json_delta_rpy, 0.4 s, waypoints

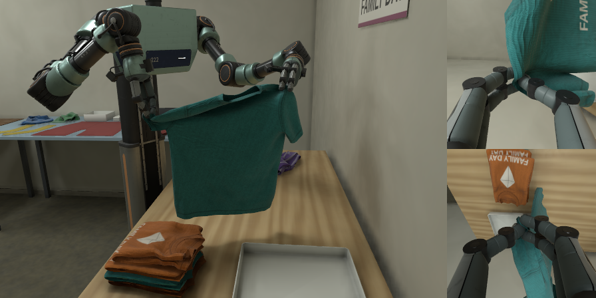R 475 -380 406, 27 1 -96, -54 83 -14, 0, tips 0 -4 142, 12 6 145, -12 7 145. L 722 -100 450, 37 -86 -36, -24 28 -93, 0, tips 0 4 142, 12 -7 145, -12 -7 145. Base. Camera 1229 -925 565, -64 71 -28, 75 66 -3

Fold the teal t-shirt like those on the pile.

{"right": {"position": {"x": -2.1, "y": 0.4, "z": 1.0}, "rotation": {"roll": -0.1, "pitch": 0.0, "yaw": 0.0}, "thumb": {"thumb_x": 0.0, "thumb_y": 16.6, "thumb_z": -9.9}, "index": {"index_x": 0.0, "index_y": -14.2, "index_z": -7.6}, "middle": {"middle_x": 0.0, "middle_y": -15.1, "middle_z": -7.8}}, "left": {"position": {"x": -1.9, "y": 0.9, "z": 1.4}, "rotation": {"roll": 0.0, "pitch": -0.1, "yaw": 0.0}, "thumb": {"thumb_x": 0.0, "thumb_y": -15.6, "thumb_z": -9.0}, "index": {"index_x": 0.0, "index_y": 15.2, "index_z": -7.4}, "middle": {"middle_x": 0.0, "middle_y": 15.9, "middle_z": -8.0}}, "base": {"forward": -0.3, "left": 0.0, "turn_left": 0.0}}
